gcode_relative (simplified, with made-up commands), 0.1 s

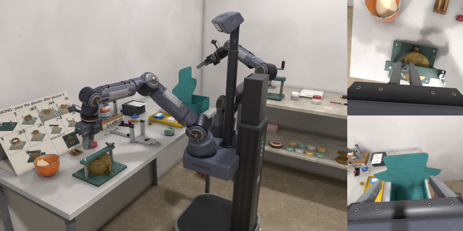R 274 -280 334, 82 0 -57, 0 -100 0, 110. L 344 667 143, 20 2 -98, 8 -100 0, 16. Base. Camera -522 1384 677, 49 -80 -35, -85 -52 -1

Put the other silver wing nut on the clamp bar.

T1 G91 G1 X-0.1 Y0.4 Z0.1
T2 G91 G1 X-3.5 Y7.9 Z-5.6 A0.0 B0.0 C1.9 S7.4
